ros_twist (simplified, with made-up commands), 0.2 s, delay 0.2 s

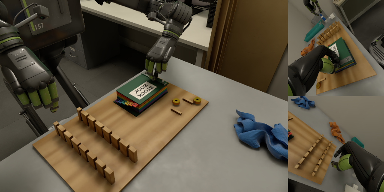R 455 -231 979, 0 0 -100, 100 0 0, 7, tips 15 31 125, 16 62 125, 7 44 74, -10 40 66, -22 38 60. L 467 147 871, 0 -6 -100, -6 100 -6, 2, tips 15 -39 123, 23 -53 124, 7 -59 125, -11 -43 56, -22 -42 51. Base. Camera 870 -370 1314, -51 58 -64, 75 66 -1

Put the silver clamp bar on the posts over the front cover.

right_twist: {linear: {x: 0.000, y: 0.000, z: 0.000}, angular: {x: 0.00, y: 0.00, z: 0.00}}
right_gripper: {position: 0.007}
right_thumb: {thumb_x: 0.000, thumb_y: 0.000, thumb_z: 0.000}
right_index: {index_x: 0.000, index_y: 0.000, index_z: 0.000}
right_middle: {middle_x: 0.000, middle_y: 0.000, middle_z: 0.000}
right_ring: {ring_x: 0.000, ring_y: 0.000, ring_z: 0.000}
right_little: {little_x: 0.000, little_y: 0.000, little_z: 0.000}
left_twist: {linear: {x: 0.002, y: 0.000, z: 0.011}, angular: {x: 0.00, y: 0.00, z: 0.00}}
left_gripper: {position: 0.028}
left_thumb: {thumb_x: -0.002, thumb_y: 0.083, thumb_z: 0.009}
left_index: {index_x: 0.003, index_y: -0.065, index_z: 0.005}
left_middle: {middle_x: 0.003, middle_y: -0.061, middle_z: 0.007}
left_ring: {ring_x: 0.003, ring_y: 0.010, ring_z: 0.034}
left_little: {little_x: 0.001, little_y: 0.003, little_z: 0.021}
cmd_vel: {linear: {x: 0.000, y: 0.000}, angular: {z: 0.00}}
